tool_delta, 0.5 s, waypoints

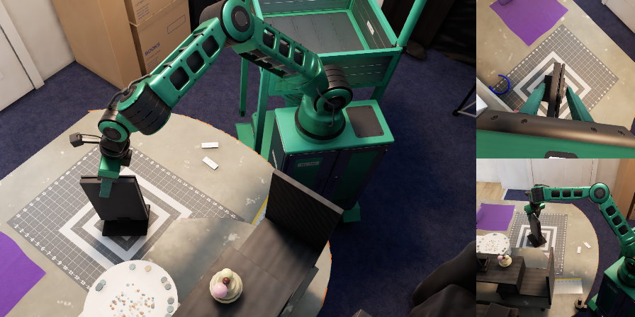R -336 926 557, -33 94 -1, -2 0 100, 55. Camera 1044, 2 82 57, 100 -2 0

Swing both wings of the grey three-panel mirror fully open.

R515499455508499476493
